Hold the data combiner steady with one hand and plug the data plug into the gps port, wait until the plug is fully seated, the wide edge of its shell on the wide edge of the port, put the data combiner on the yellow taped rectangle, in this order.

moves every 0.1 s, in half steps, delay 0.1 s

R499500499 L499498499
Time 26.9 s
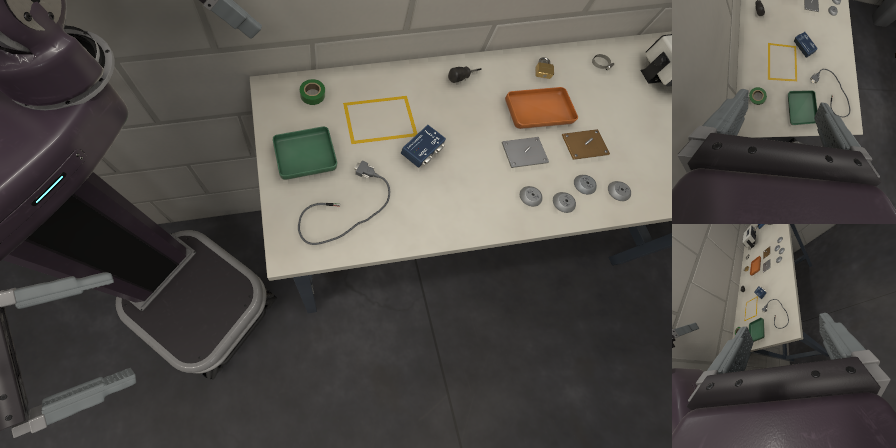C569 R447599263577550540520541411094e390503245 L471611391568573497500495400094e425503372

R499502499 L499502499
R499512499e500512500 L499512499e500512500
R499524499e499526501 L499524499e499526499
R499536499e499538501 L499534499e500536497
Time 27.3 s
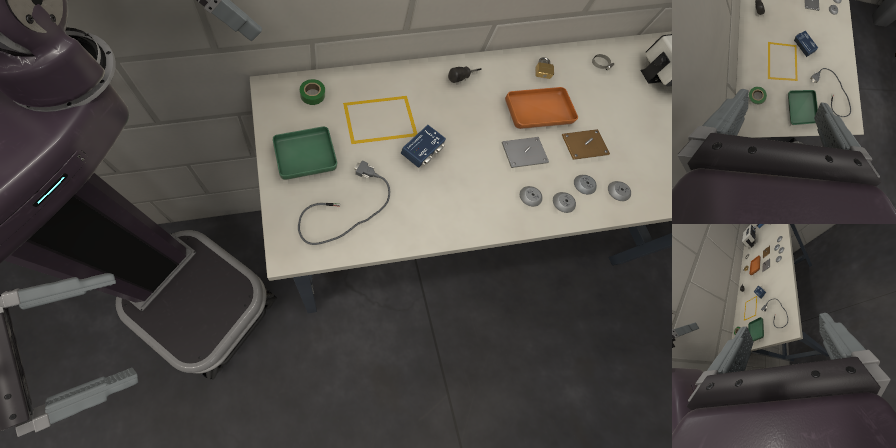C569 R447602263577550540520541411094e390506245 L471614391568574496500495400094e425506372

R500544497e503544497 L500544497e500544503
R500554497e509554495 L500554497e502552509
R499554499e507554496 L500552500e503552506
R499546499e500548500 L500546500e500546500
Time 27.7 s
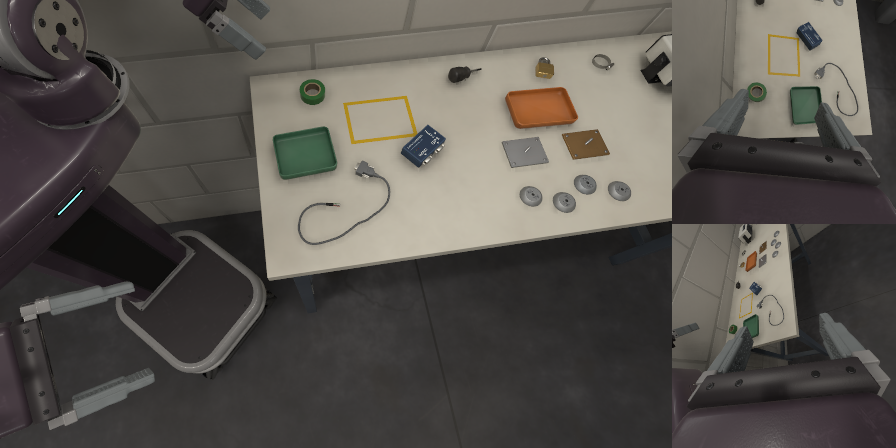C569 R447613262577550540520541411094e391517244 L471625391568574496500495400094e426516374

R499544499e500546500 L499544499e499546499
R499544499e500546500 L499544499e499546499
R499544499e499546501 L499542499e499544499
R500542500e497544503 L499542499e499544499
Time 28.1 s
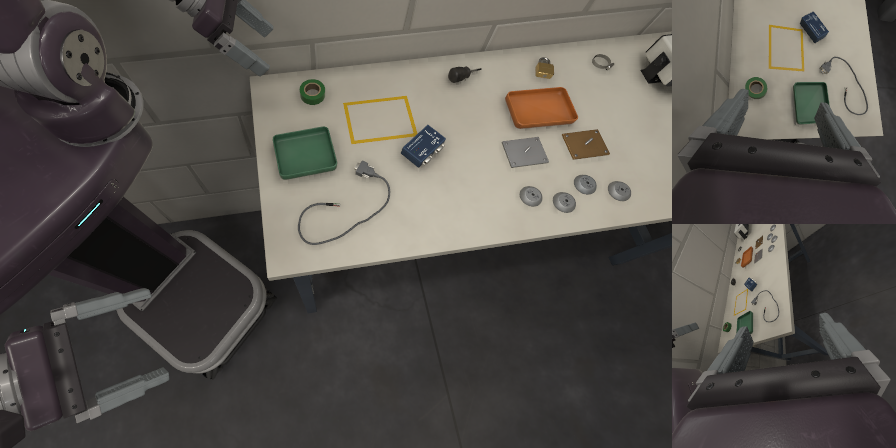C569 R447623262577550540520541411094e391526245 L471634391568573496500495400094e426526373

R500544500e500546500 L499544499e500546500
R499546499e501546499 L499544499e500546500
R500546497e500546500 L499544499e500546500
R500544497e499546501 L499542499e500544500
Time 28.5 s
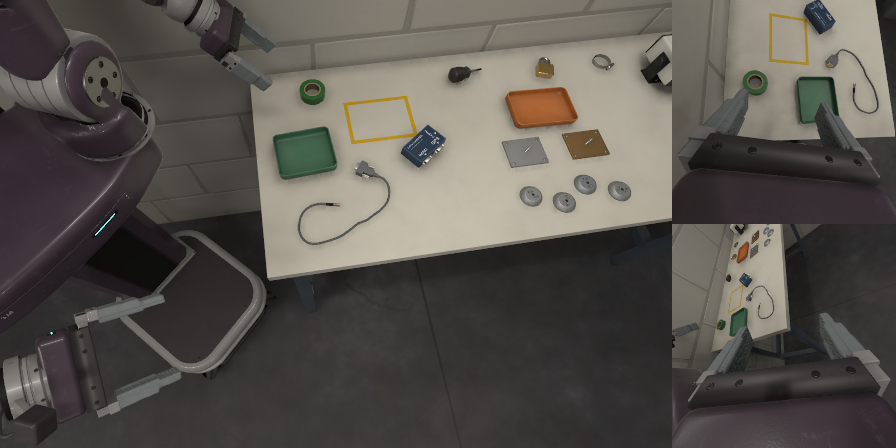C569 R447632262577550540520541411094e391536245 L471644391568573496500495400094e426536373

R499542499e499544501 L500542500e500544500
R499540499e499542501 L500540500e500542497
R499534499e493536504 L499532499e499536493
R499522499e491524505 L499520499e498526491
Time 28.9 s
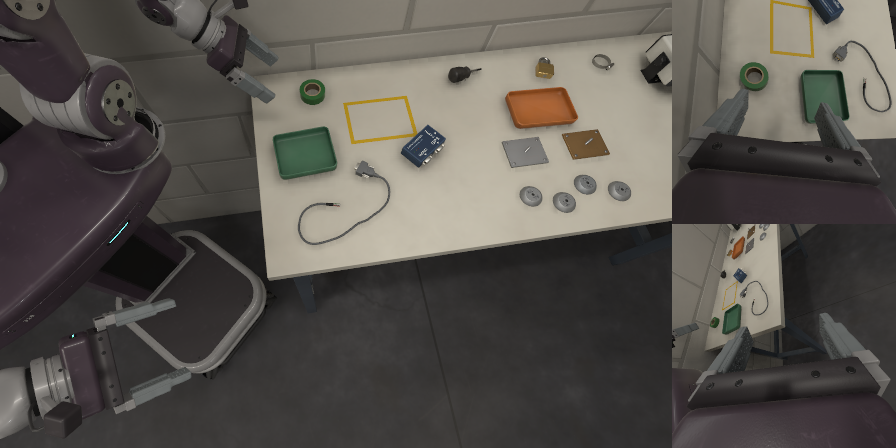C569 R447641263577550540520541411094e391544245 L471652391568574496500495400094e425544373

Re493512504 L499508499
hold
hold
hold
L515502486501506501462
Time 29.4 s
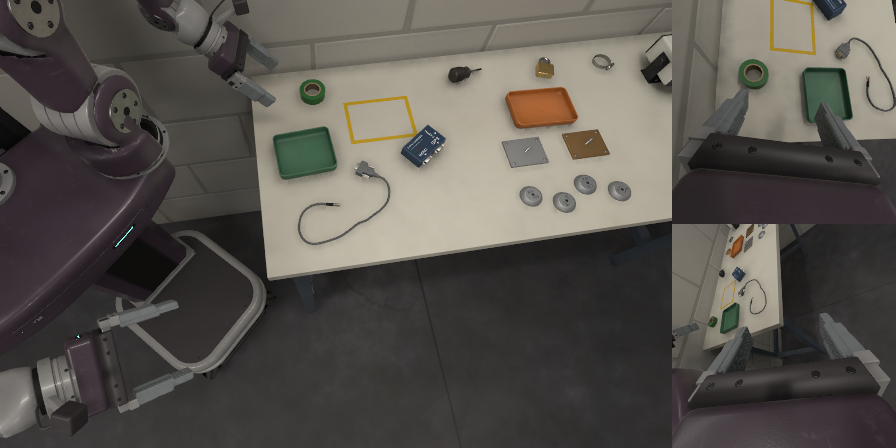C569 R447642262577550540520541411094e390546246 L471653391568573496500495400094e425546372

L532506473501510504500
L551510458504516507500
L563512447504522510500
L572512439504526510500
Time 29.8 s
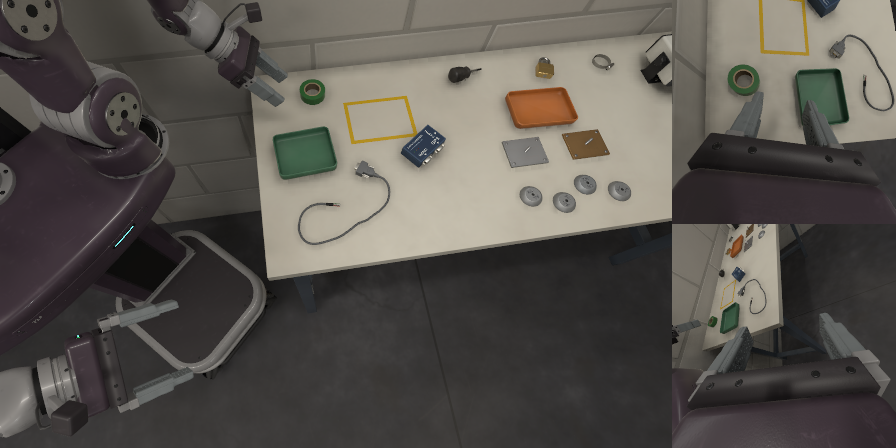C569 R447642262577550540520541411094e390546246 L479655384564576492492497400056e433546369

L578512437504526510500
L578514437505526509500
L576514435505526509500
L572512439505524509500
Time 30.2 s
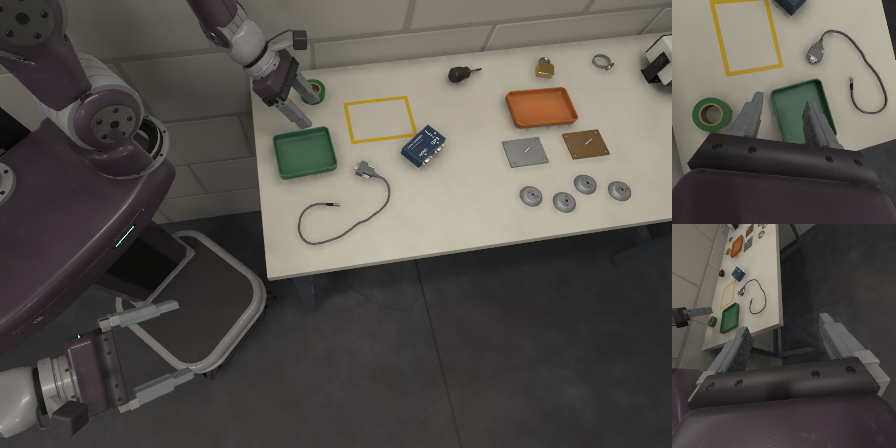C569 R447642262577550540520541411094e390546246 L495659372555582483473498404056e445548364

L567510443505524509500
L559508451504520507500
L547508459504516504500
L534504472503512503500
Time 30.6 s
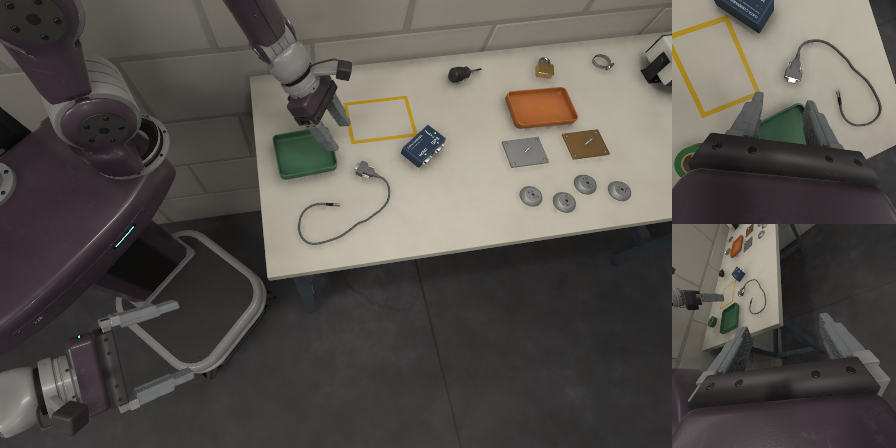C569 R447642262577550540520541411094e390546246 L508661361547586479459500409056e456549359

L522502482501508501500
L510500490500504500500
hold
L499496499
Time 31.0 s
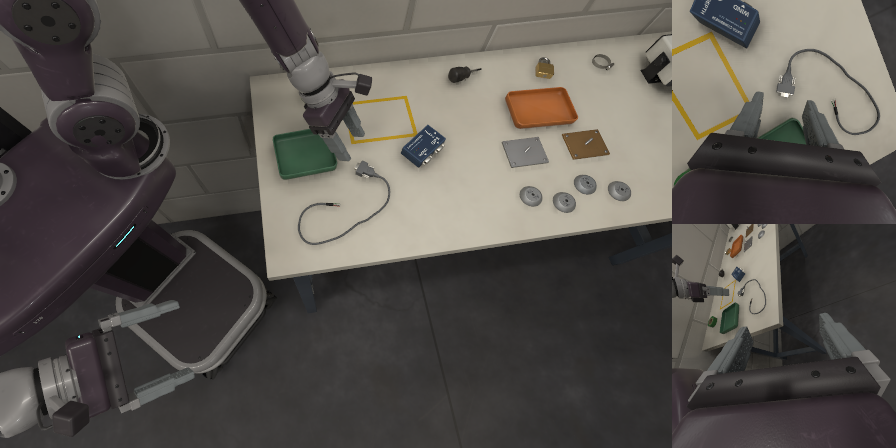C569 R447642262577550540520541411094e390546246 L512662357544587477454500411056e459550359

hold
hold
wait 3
L497496500
hold
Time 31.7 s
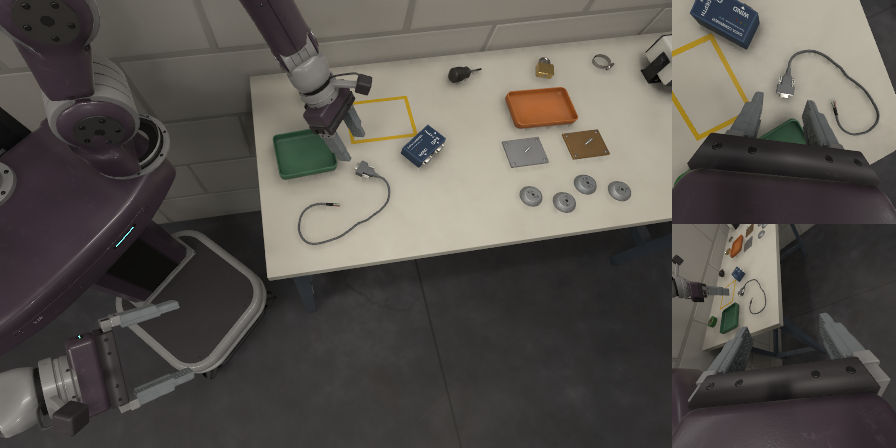C569 R447642262577550540520541411094e390546246 L512662357544587477454500411056e459550358

hold
hold
L506516492
L513536485500500497500
L518544484
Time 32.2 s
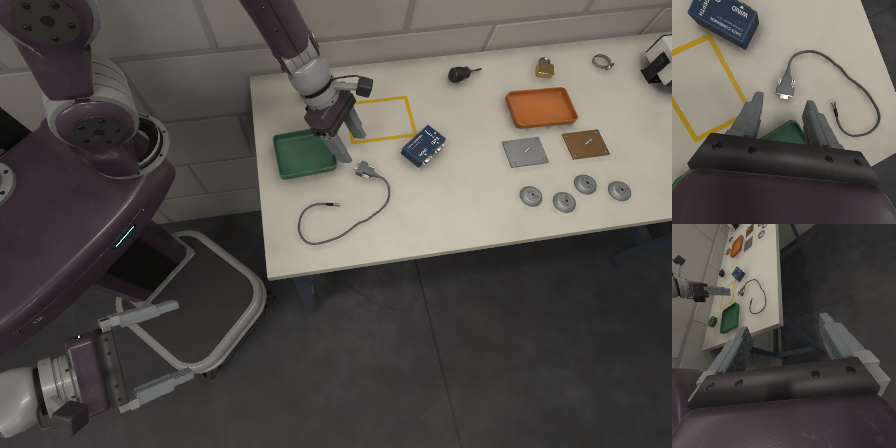C569 R447642262577550540520541411094e390546246 L514665356545586477454500411056e461553358

L518540487500500497500
L516534488
L515530489500500497500
L513526491
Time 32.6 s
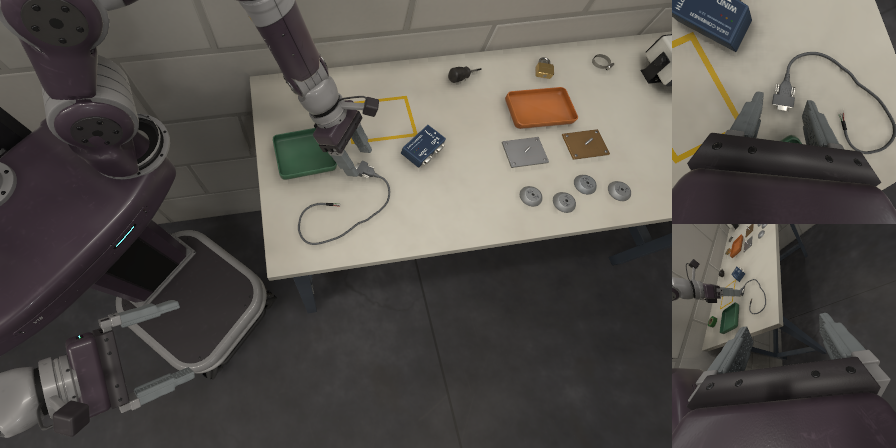C569 R447642262577550540520541411094e390546246 L518673353546586477454501411056e465561358

L510522493
L504512496
hold
hold
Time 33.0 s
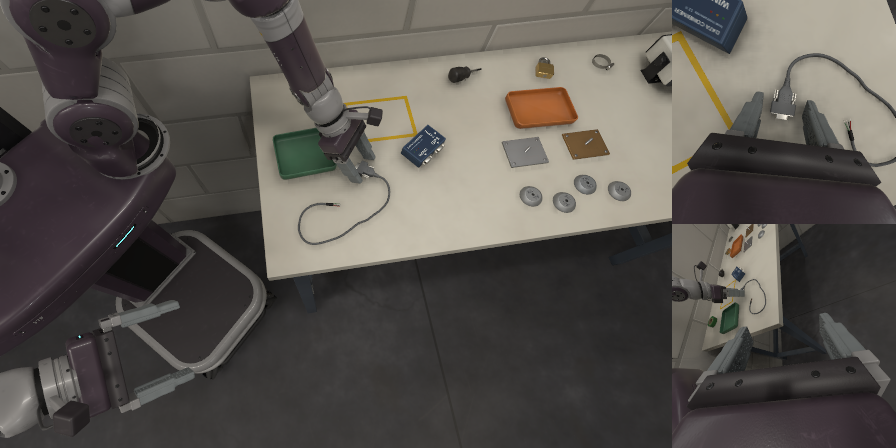C569 R447642262577550540520541411094e390546246 L519677352546586477454501411056e467564358

L497498500500500500460
L499498501500500500460
L500498500500500500460
L499498499500500500490
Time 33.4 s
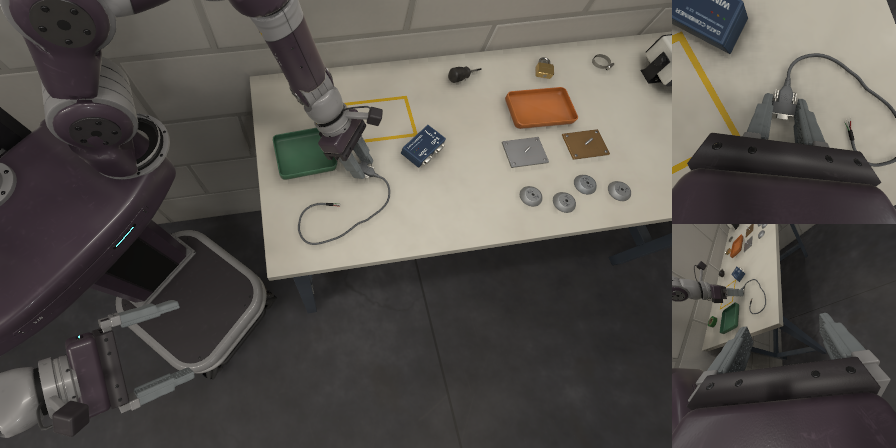C569 R447642262577550540520541411094e390546245 L519677353546586477454501411032e467564358

L499498499500500500490
L497498500500500500490
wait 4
L497476497501502499500
L496456496501506499500
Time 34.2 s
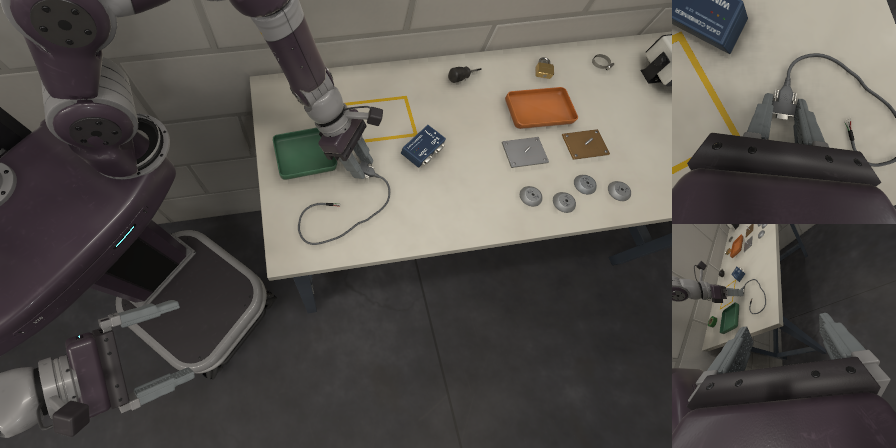C569 R447642262577550540520541411094e390546245 L519675353546586477454501411032e467562357

L492456486500518500500
L487470477499530501500
L486484473499536501500
L486492473499538501500
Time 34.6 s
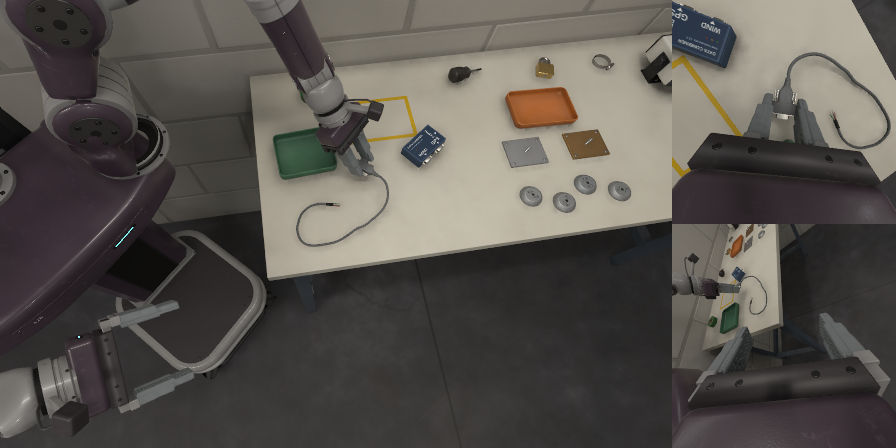C569 R447642262577550540520541411094e390546245 L518669349542586471441501419032e466557357

L483496472500538500500
L481496471500538500500
L483496472500538500500
L483496472500538500500
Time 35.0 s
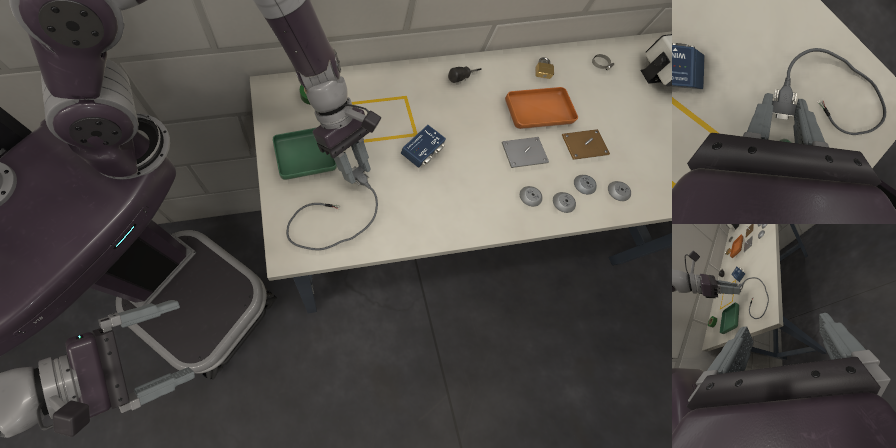C569 R447642262577550540520541411094e390546246 L515668343531586459419501441032e468557357

L484496474500538500500
L483498472499540501500
L484498474499538501500
L483498475500538500500
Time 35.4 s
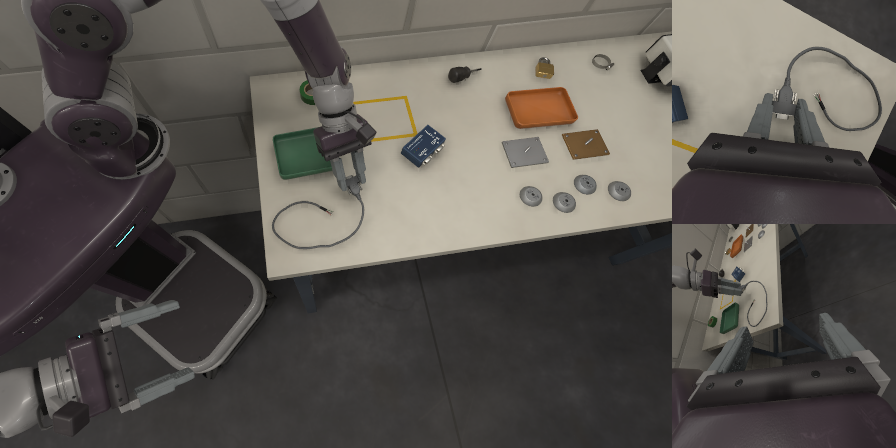C569 R447642262577550540520541411094e390546246 L512668337518586452406501466032e470557356

L483498475500538500500
L481498474500538500500
L483498475500538500500
L483500475500538500500
